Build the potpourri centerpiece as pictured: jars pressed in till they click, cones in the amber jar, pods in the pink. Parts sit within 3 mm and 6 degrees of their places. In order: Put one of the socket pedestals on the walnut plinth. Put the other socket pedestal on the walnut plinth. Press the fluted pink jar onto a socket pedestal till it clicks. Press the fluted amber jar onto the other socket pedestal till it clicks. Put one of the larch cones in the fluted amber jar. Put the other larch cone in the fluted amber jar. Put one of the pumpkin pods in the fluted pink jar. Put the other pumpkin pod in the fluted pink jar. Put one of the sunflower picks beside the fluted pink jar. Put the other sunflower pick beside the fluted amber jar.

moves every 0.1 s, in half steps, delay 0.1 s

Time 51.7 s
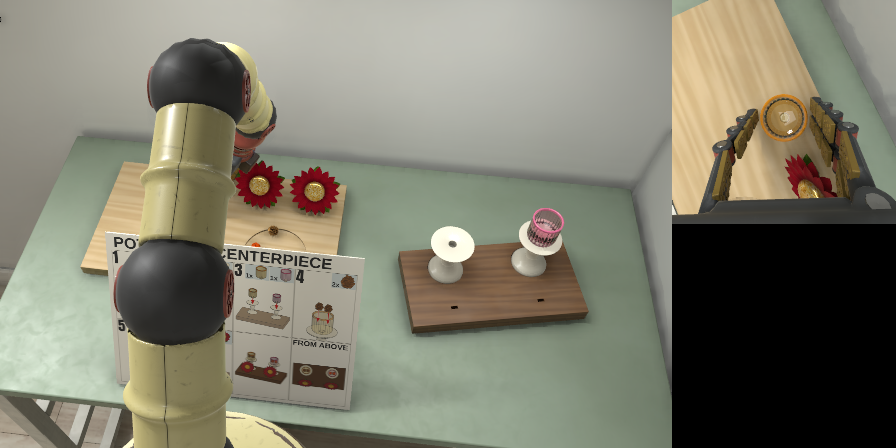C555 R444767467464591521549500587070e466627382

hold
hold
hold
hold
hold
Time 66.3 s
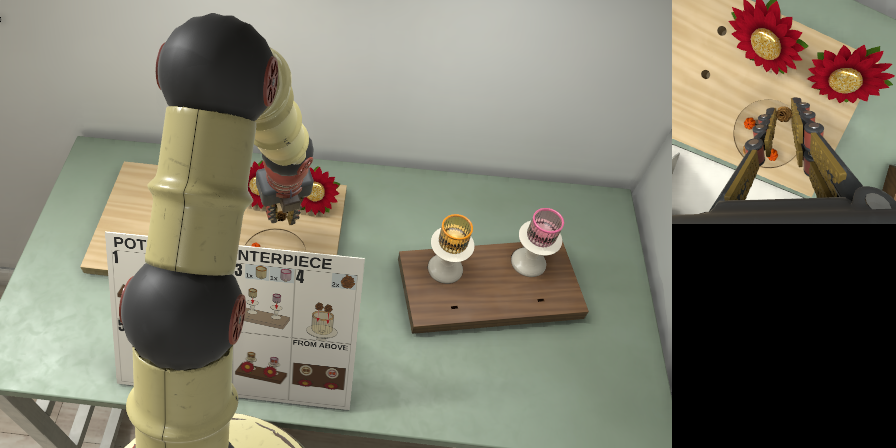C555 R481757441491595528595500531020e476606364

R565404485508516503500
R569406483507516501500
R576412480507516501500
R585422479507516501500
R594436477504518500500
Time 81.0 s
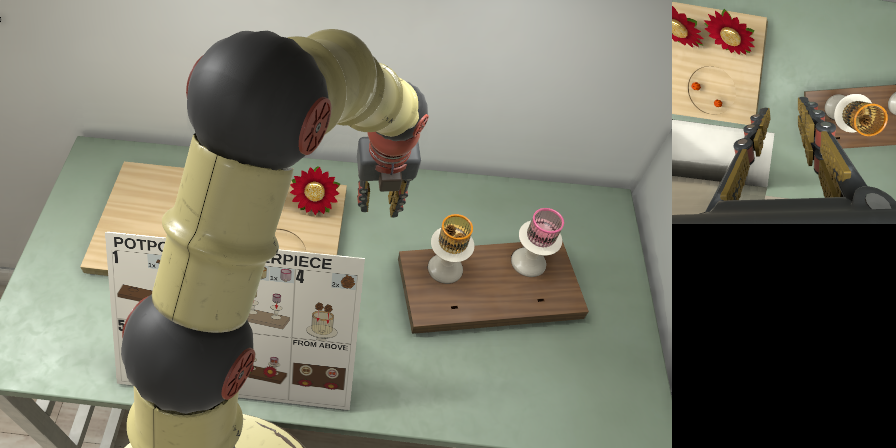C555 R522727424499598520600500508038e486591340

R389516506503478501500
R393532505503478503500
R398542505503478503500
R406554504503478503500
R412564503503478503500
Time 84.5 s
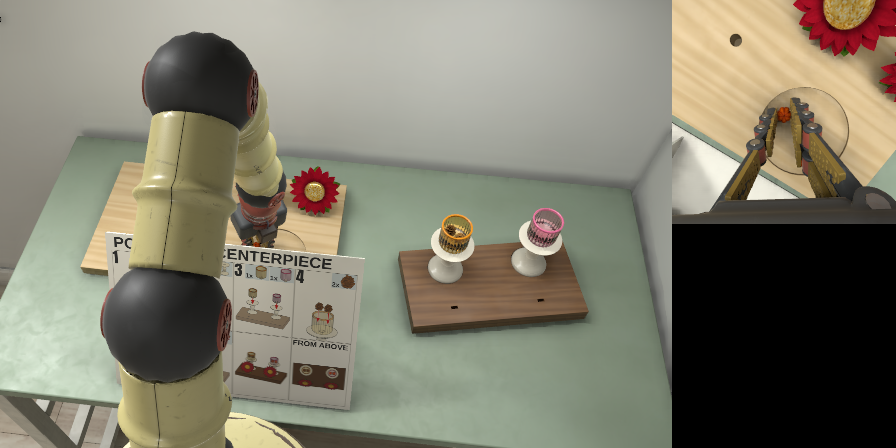C555 R467773432488597523588500548017e470614368

R506470499501502502494
R516444497503504501500
R541422495505508502500
R565416494505512502500
R583414495506516504500
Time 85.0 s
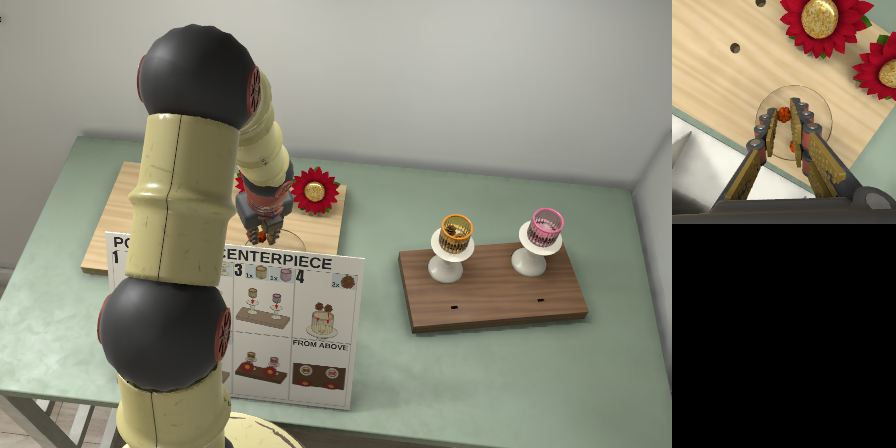C555 R472762432488596526590499544017e472607362

R588414497508518503500
R589414494508518503500
R589414494507518501500
R591418494507518501500
R594424496505520502500
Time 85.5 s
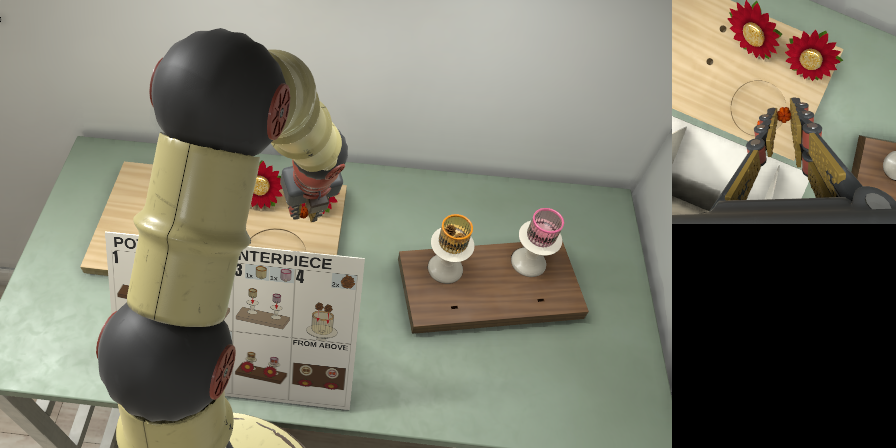C555 R494741431489593534595500530017e479596346

R603434497505520502500
R609446495503520501500
R615460494502520499500
R619472492501520497500
R621484493499518498500
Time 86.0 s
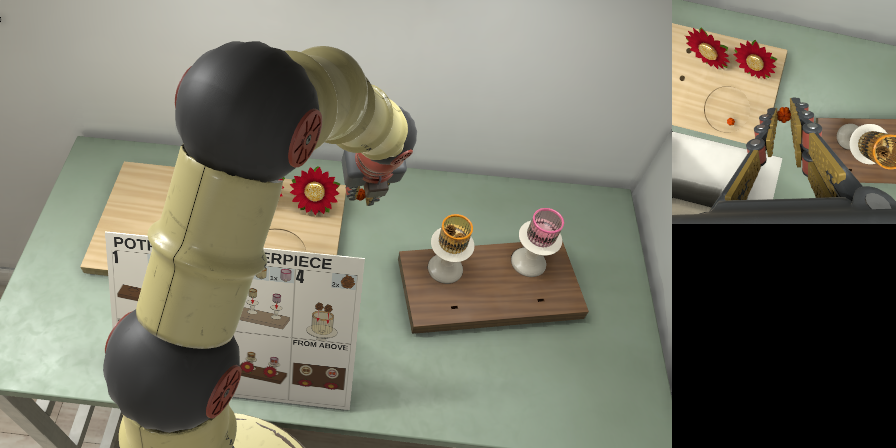C555 R520727430494592539599501514017e486591337

R621492492499518498500
R621496492497518499500
R619498492497518499500
R619498492495520498500
R619500492495520498500
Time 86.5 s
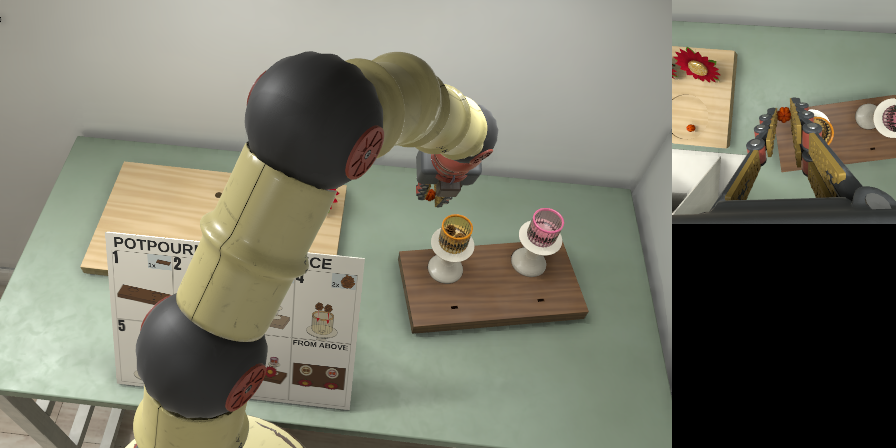C555 R551726428499593537600502499017e498595339

R619498492493518499500
R619500492489518500500
R619502492487518499500
R621502492485518500500
R618504491485518500500
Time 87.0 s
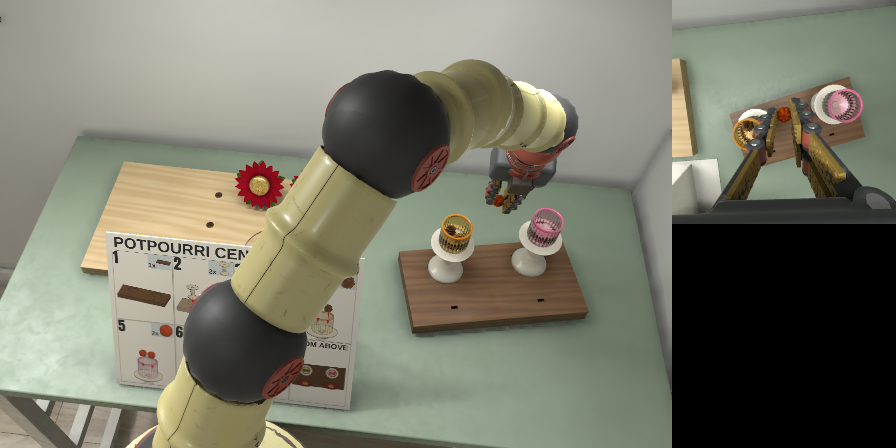C555 R582727427504596529598502483017e513604344

R614504492485518500500
R595508494487516501500
R570514496491512499500
R535522496495506498500
R512526497
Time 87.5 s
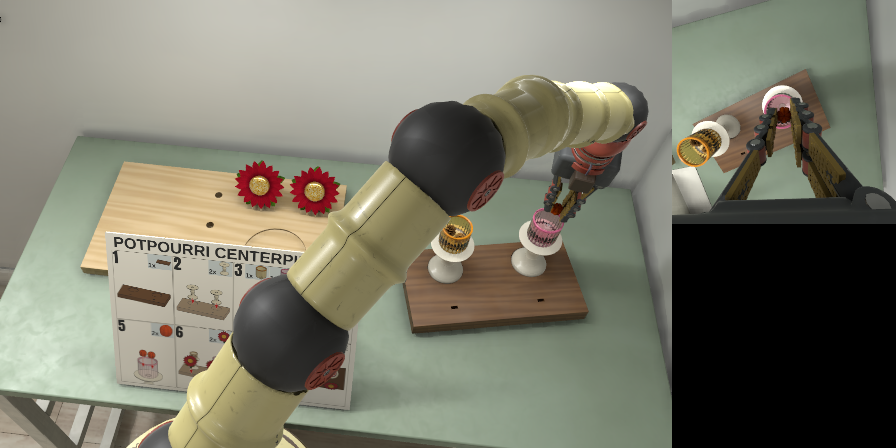C555 R606730425504598517595501470017e528618350

R499516498
R496506500500500500500
R497498499
hold
hold
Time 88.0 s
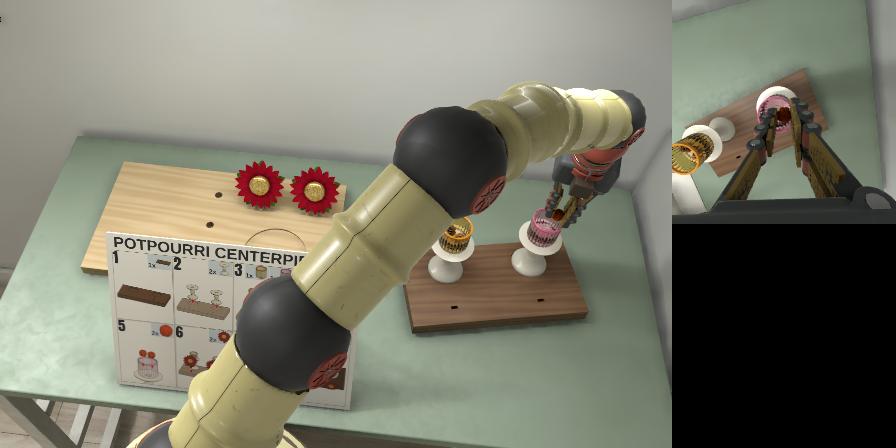C555 R607733425505598517595500470017e530621352

R497496499500500500514
hold
hold
R497496497
hold
hold
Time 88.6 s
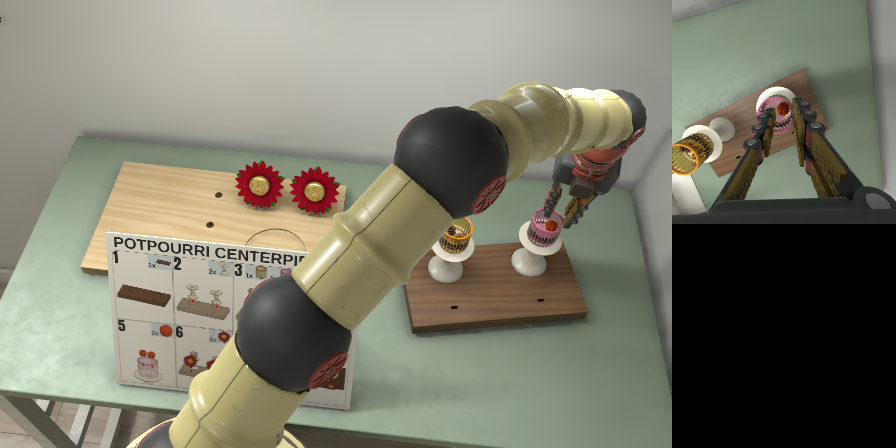C555 R607734425505599516595500470027e530621352

R488486497500498500507
R468470496500496500500
R437460495500492500500
R405466493497486499500
R384480489496482500500
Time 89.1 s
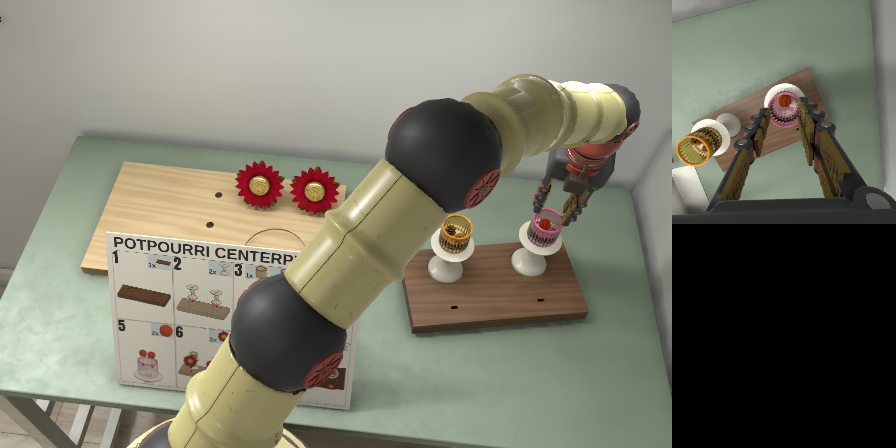C555 R601730425504598517596500472038e526616350

R377490492496482502500
R379494491496482502500
R380496491494482502500
R378496489494482502500
R378496489496482502500
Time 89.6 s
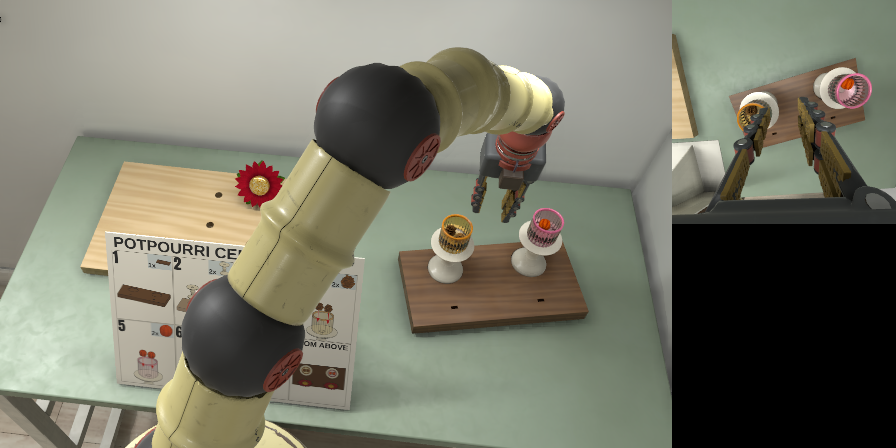C555 R572727423503599514599499487038e510604347

R376494490496482502500
R378496489496482502500
R379498491496482502500
R380506491494480502500
R381512492494480502500
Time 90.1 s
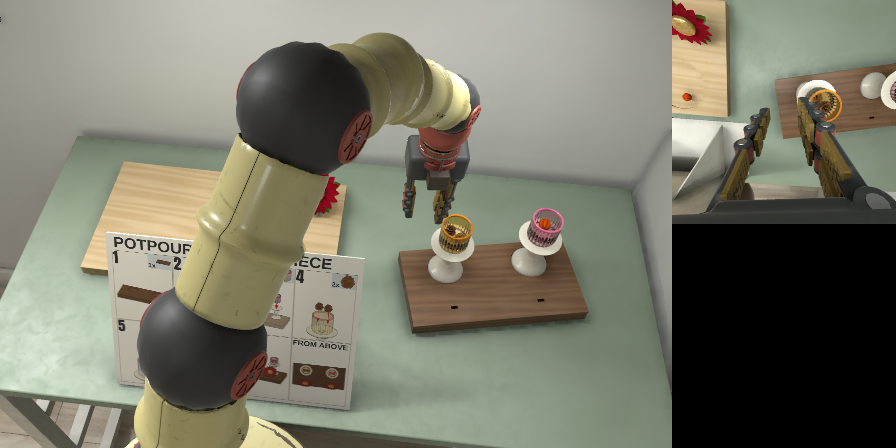C555 R542727421501599511600499503038e495596343

R380522491496482502500
R385534491496482502500
R389546491496480502500
R397556492496480502500
R400566491496482502500
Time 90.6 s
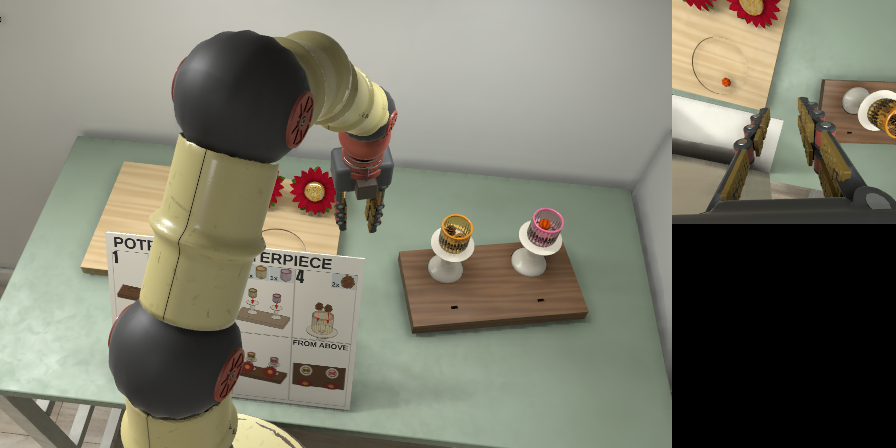C555 R513735420500600507598499520038e483594344

R405568491496482502500
R406572490496482502500e474526555
R416564493498484501500
R430554495500488500500
R455536496501492502500
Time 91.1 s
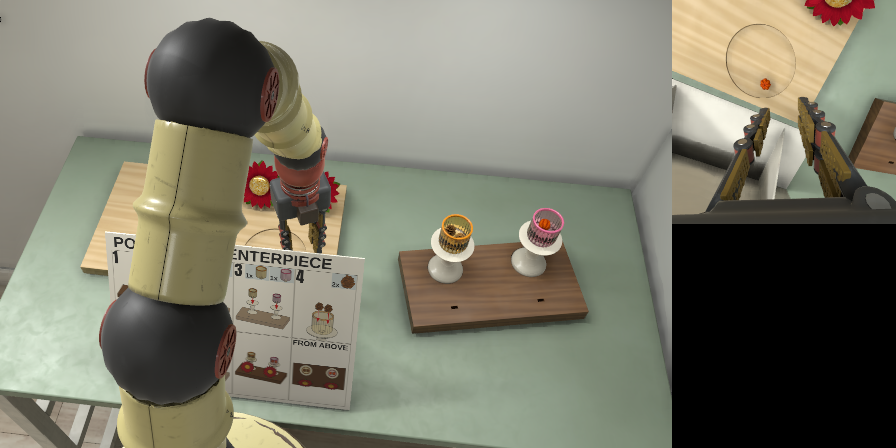C555 R489752418499600503594500535038e476599354

R481514495501496502500
hold
hold
R502498499
hold
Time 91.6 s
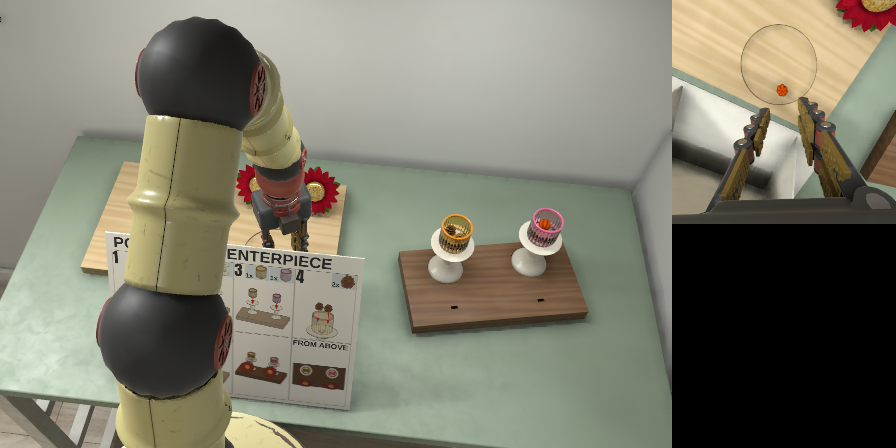C555 R483757417499600503592500538038e474601357

hold
hold
R504498498
hold
hold
